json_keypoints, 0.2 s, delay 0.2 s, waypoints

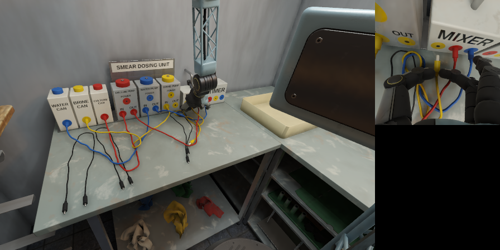R 736 -247 847, 53 -31 -79, -27 -94 19, 7, tips 0 -17 159, 30 92 177, 0 13 161, -30 93 176. Camera 119 391 1332, 59 -58 -56, -67 -74 7
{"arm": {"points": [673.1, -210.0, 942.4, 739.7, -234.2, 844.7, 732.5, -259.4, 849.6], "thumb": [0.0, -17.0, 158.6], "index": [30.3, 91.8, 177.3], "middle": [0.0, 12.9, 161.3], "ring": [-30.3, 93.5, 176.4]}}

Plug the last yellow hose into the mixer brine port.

{"arm": {"points": [680.5, -212.0, 942.0, 746.7, -239.0, 845.1, 741.3, -258.0, 848.8], "thumb": [0.0, 0.5, 147.7], "index": [30.3, 94.0, 176.7], "middle": [0.0, -15.6, 141.8], "ring": [-30.3, 94.0, 176.6]}}
